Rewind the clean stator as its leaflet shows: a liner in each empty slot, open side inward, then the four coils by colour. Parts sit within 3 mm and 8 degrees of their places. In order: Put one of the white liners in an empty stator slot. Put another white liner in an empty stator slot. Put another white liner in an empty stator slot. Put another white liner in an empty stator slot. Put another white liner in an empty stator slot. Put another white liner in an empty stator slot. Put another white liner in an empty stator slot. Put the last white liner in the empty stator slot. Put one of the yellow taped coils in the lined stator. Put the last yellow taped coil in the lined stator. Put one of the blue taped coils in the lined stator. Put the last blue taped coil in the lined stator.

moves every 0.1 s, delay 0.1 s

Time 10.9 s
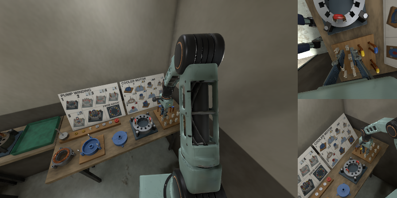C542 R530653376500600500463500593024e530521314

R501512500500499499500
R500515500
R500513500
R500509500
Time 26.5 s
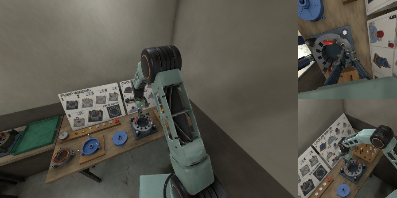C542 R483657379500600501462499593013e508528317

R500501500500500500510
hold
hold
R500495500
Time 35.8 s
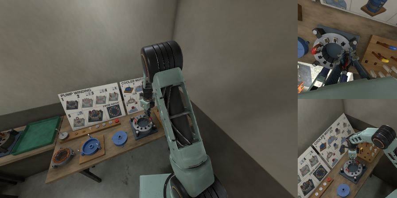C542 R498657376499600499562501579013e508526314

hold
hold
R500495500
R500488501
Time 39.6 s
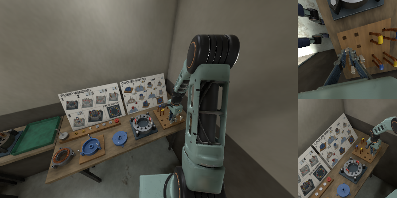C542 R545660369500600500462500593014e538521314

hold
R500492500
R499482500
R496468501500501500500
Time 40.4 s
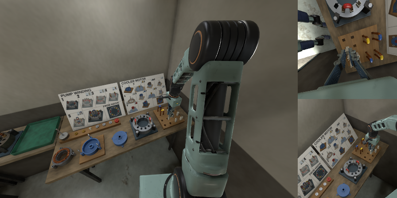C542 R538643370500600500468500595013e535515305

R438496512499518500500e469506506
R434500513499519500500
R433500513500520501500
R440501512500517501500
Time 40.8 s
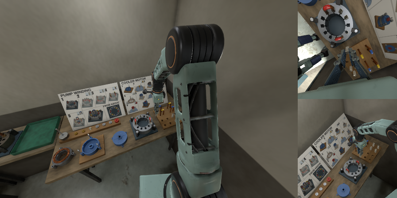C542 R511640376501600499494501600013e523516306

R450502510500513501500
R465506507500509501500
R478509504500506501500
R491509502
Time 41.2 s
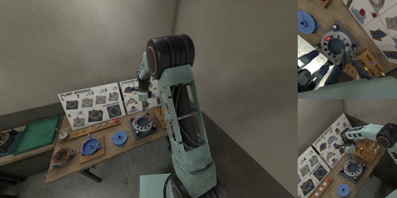C542 R492642379501600498512502599013e512521311

R497506501
R500503500
R501502500
hold
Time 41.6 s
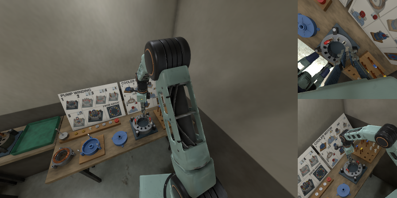C542 R490644380500600498513502599013e511523312

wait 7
R500501500
R500503500
R501505500
R501505500
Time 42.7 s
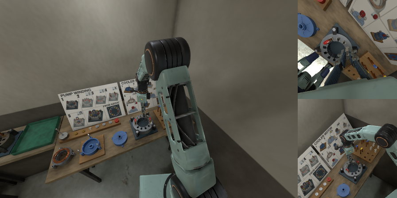C542 R490645380500600498513502599013e511523313

R500505499
R500505499
R500506500
R500506500
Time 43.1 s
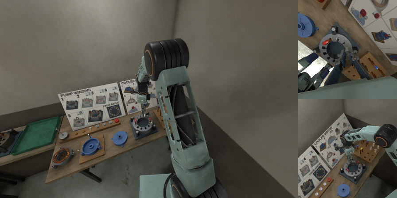C542 R490647380500600499513501599013e511524313

R500506500
R500505500
R500505500
R500506500
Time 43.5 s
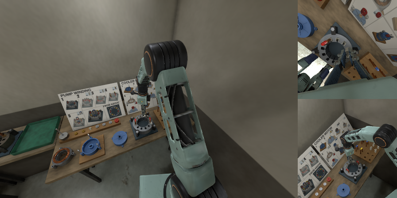C542 R490650380500600498513502599013e510525315

R500506500
R500505500
R500505500
R500505500
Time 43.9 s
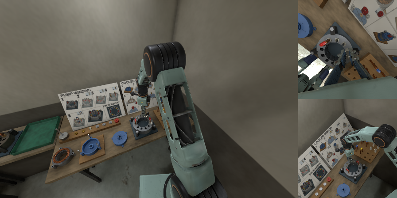C542 R490652380500600498513502599013e510526316

R500505500
R500505500
R500506500
R500506500
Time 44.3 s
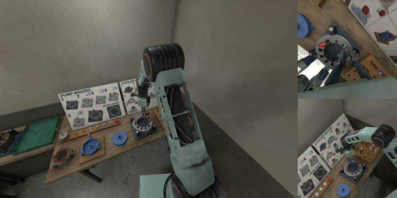C542 R490654380500600498513502599013e510527317

R500505500
R500504500
R500503500
R500502500
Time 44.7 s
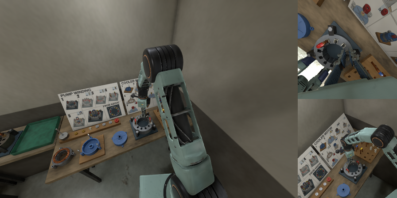C542 R490657380500600499513501599013e509528318

hold
hold
R500501500500500500514
R500501500500500500510
hold
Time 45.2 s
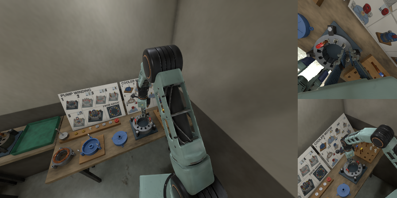C542 R490657380500600499513501599014e509528318

hold
R500495500
R500488500
R504480501
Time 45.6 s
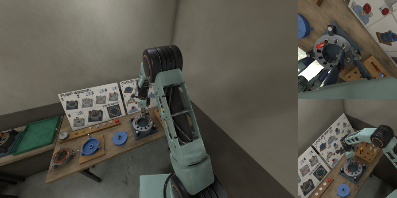C542 R490657380500600498513502599024e509528318

R511474502500498500500
R524476502500495500500
R539487503500492500500e517490495
R552496505500488500500
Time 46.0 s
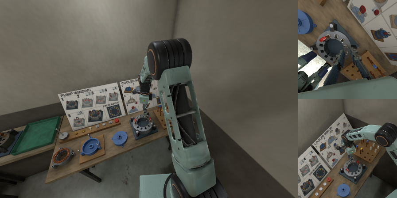C542 R496647380500600499510501600024e514523314

R562500506500485500500
R567500507501483500500
R568501506501481500500
R566505506500482500500
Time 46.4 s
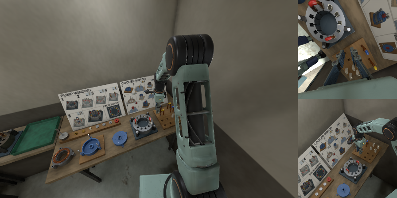C542 R521646383500600500488500599024e526521314

R560512506500486500500
R550516505500489500500
R534515503501492499500
R519511502501496499500
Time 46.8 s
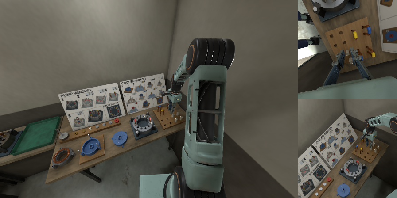C542 R547651385499600499466500594024e540525318

R507505501
hold
hold
hold
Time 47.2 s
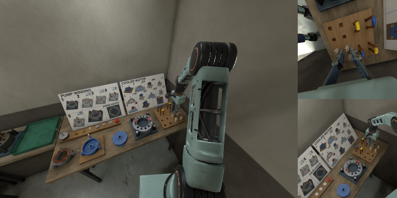C542 R553654385500600500463500593024e543526319

R500500500
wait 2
R500503500500499500500
R500507500
R500512499
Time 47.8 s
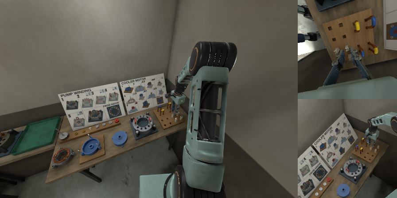C542 R553654385500600500463500593024e543526319

R500515499
R500514499
R500509500
R500504500
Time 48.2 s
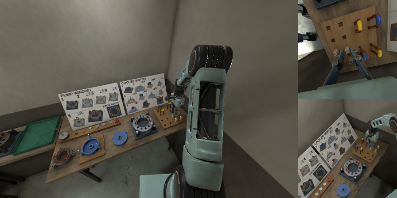C542 R553660385500600500462500593024e544529322

hold
hold
R500500500500500500483
hold
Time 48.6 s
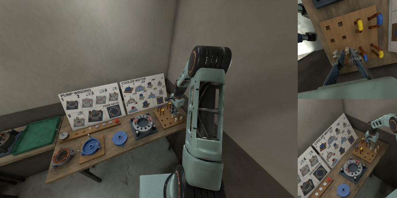C542 R553661385500600500462500593023e544529322

hold
hold
hold
hold
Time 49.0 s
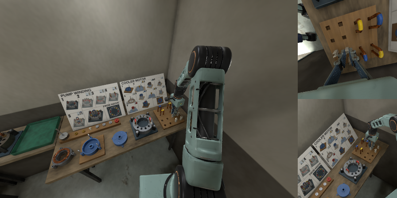C542 R553661385500600500462500593014e544529322

hold
hold
R500492500e496496496
R500482500500501500500e494491491
R497468498500506500500
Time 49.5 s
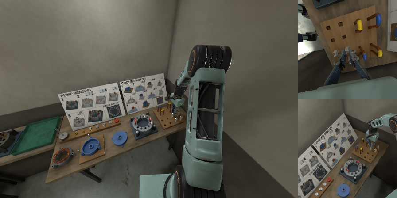C542 R553658385500600500462500593013e543529321

R495456497500513500500
R489453493499525500500
R484458490499537500500
R477472487499546500500
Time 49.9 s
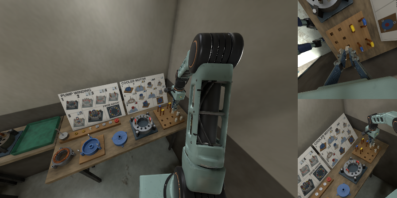C542 R549640383500600501489499599013e539520313

R471485483499553500500
R466496479499554500500
R460499476499556500500
R454500473499557500500
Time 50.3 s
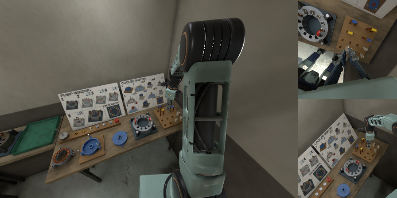C542 R536634375500600500563500578013e529514304

R450500471499556501500
R451500470500556501500
R454500472500556500500
R458500474499556500500e479496480
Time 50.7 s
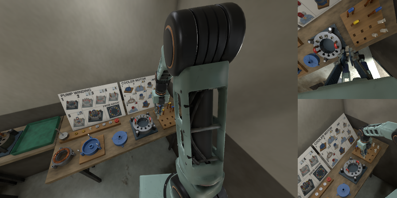C542 R515634363500600501600500505013e519510294

R463502479499555501500
R470508482500554501500
R476513485500552500500
R481519488500543500500
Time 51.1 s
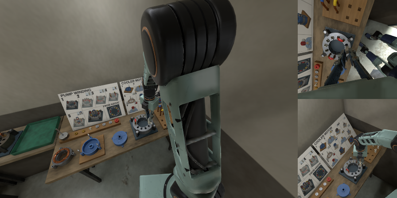C542 R500636354500600501572501430013e511509287

R486521493500531501500
R493517496500519501500
R497509498500508500500
R499504499
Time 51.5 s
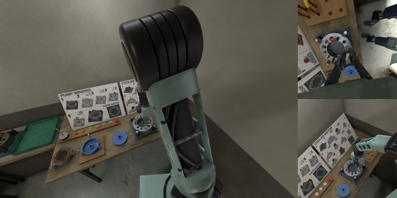C542 R495644351500600501539501408013e504512288

R500502500
hold
hold
hold
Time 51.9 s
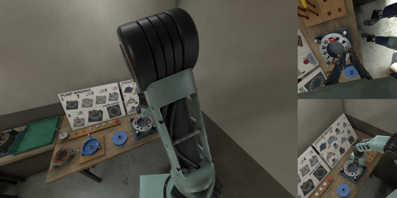C542 R494645351500600501538501407013e503512289

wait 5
R499500501
R499501501
R499502501
R499503501
R500504501
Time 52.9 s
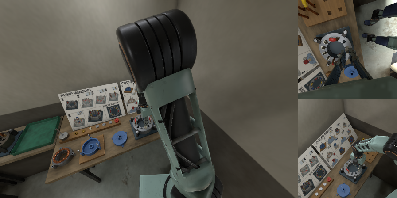C542 R494645351500600501538501407013e503513289

R500505500
R500505500
R500505500
R500505500
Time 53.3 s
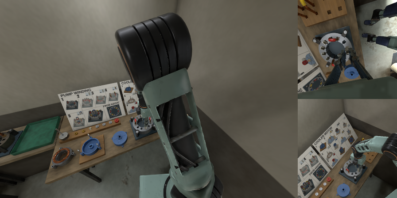C542 R494647352500600501538501408013e502514291

R500506500
R500506500
R500505500
R500505500
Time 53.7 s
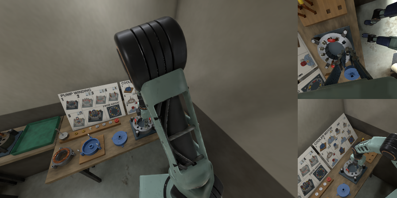C542 R494650352500600501538501408013e501515292

R500505500
R500506500
R500505500
R500505500
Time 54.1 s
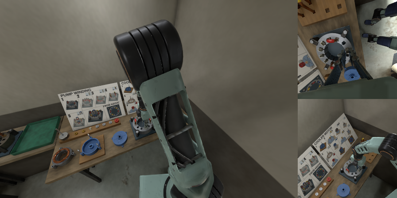C542 R494652352500600501538501408013e500516294

R500506500
R500506500
R500505500
R500505500
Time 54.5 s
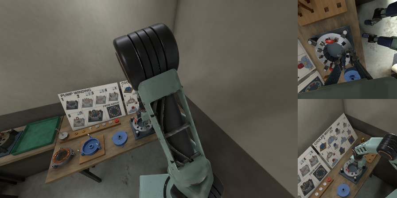C542 R494655352500600501538501408013e499517295

R500505500
R500505500
R500505500
R500504500
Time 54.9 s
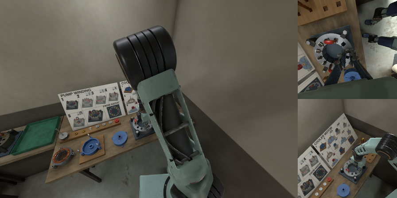C542 R494657352500600501538501408013e499518296

hold
R500501500
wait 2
R500501500500500500515
R500501500500500500510
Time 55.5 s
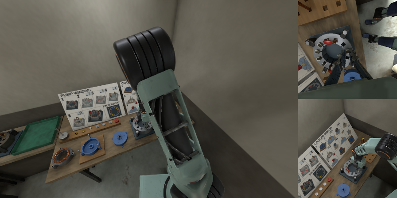C542 R494657352500600501538501408013e498518297

hold
hold
R500496500
R500488500
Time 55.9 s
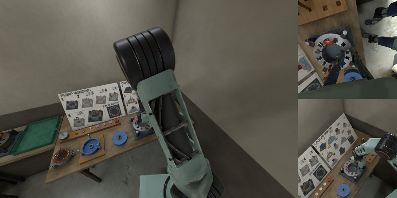C542 R494658352500600501538501408024e498518297

R504479501
R510471504
R522473508
R536484513
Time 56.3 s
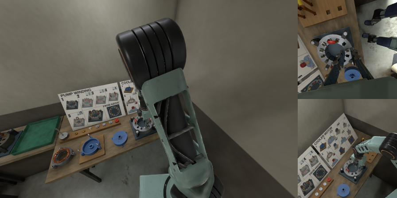C542 R496649352500600501538501408024e502514292

R549495518
R559499521
R563500522e516506523
R564501522e517509525
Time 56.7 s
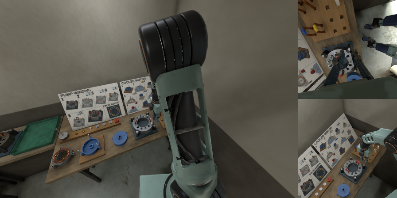C542 R516645359500600501538501408024e510513296

R564505523500500500500e520512528
R562511522
R554516519
R543520515
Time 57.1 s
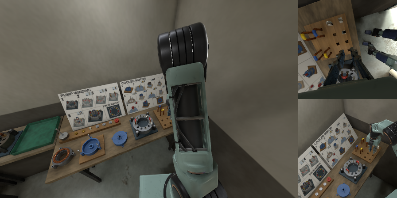C542 R547648370499600500538500408024e521520312

R528516510
R514509505
hold
R500501500
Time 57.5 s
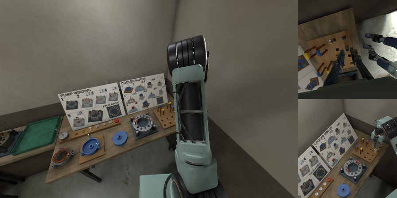C542 R558653374499600500538500408024e525524317

hold
hold
hold
hold
R500502501
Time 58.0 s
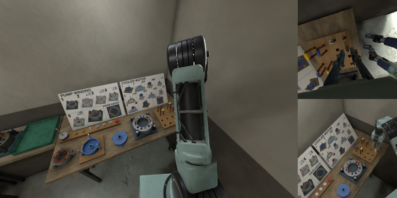C542 R558654374500600500538501408024e525524317

R499506501500501499500
R499511501
R499514501
R500512500
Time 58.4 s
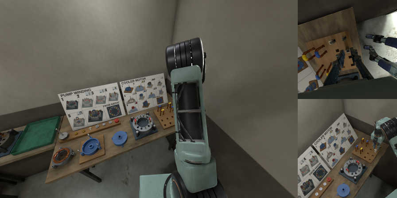C542 R558657374501600500537500407024e525526319

R500508500
R500503500
hold
hold
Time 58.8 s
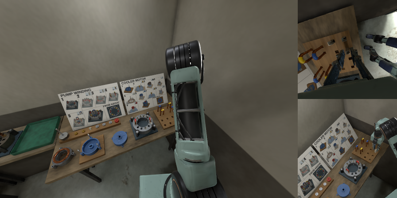C542 R558660374501600500537500407024e525528321

R500500500500500500483
hold
hold
hold
hold
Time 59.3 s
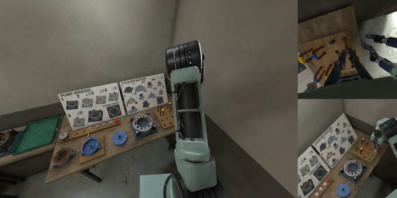C542 R558660374501600500537500407014e525528321

hold
hold
hold
R500492500
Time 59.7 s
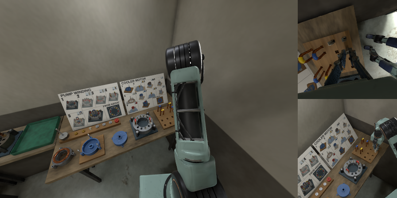C542 R558660374501600500537500407013e525528321

R500482500
R496468499500497500500
R490457497500493500500
R477451494499484500500
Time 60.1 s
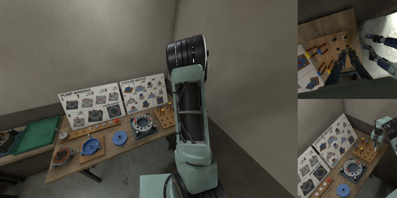C542 R556650374501600501540501409013e524524316

R463454491499474500500
R449468488499463500500
R439481485499454500500
R434492483499448500500
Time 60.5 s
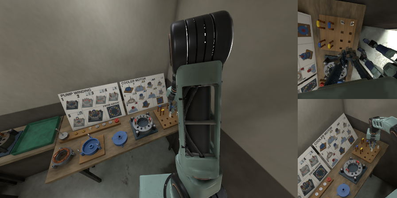C542 R538633369501600501576500435013e522513300

R434498483499446501500
R433501484499445501500
R433503484500445502500
R434510483500447501500
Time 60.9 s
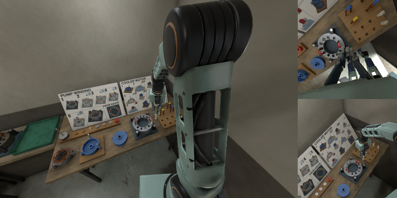C542 R509632362500600500599500512013e519509292

R438516484499452501500
R447521487499462501500e481509510
R458523490500470501500e482509511
R474519493500482501500e488507509
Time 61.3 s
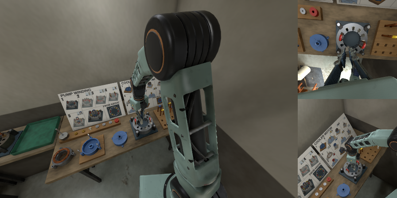C542 R484639356500600499571500570013e512512294

R489512497500492501500
R497506499
R500503500500500501500
R500501500
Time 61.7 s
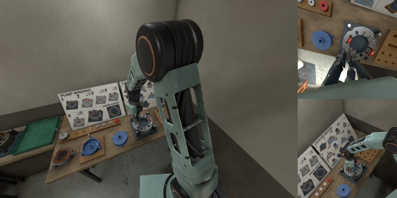C542 R479644355500600499562501579013e508514297

hold
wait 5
R501501499
R501501498
R501502498
